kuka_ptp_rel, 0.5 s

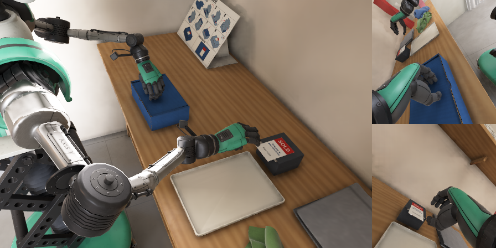R joints 32 81 -58 109 -37 -41 119, 560 -403 930, 70 -12 -71, 70 -11 71, 32, tips 15 23 124, 21 70 126, 4 70 125, -13 71 121, -27 73 109. L joints 48 38 -57 99 77 -66 -43, 451 49 849, 5 2 -100, -5 100 1, 29, tips 15 -24 125, 21 -68 125, 4 -69 125, -13 -70 122, -28 -72 109. Torso joints 279. Base. Camera 54 -791 1573, 42 59 -69, 84 -54 5

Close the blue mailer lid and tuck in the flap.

R: PTP_REL {A1 -0.10, A2 0.24, A3 -0.02, A4 0.26, A5 -0.12, A6 -0.16, A7 0.20}
R: GRIP(32.6)
L: PTP_REL {A1 3.59, A2 1.94, A3 3.14, A4 4.27, A5 2.41, A6 -4.88, A7 4.88}
L: GRIP(30.4)
L: SET_index({index_x 0.0, index_y 0.2, index_z 0.3})
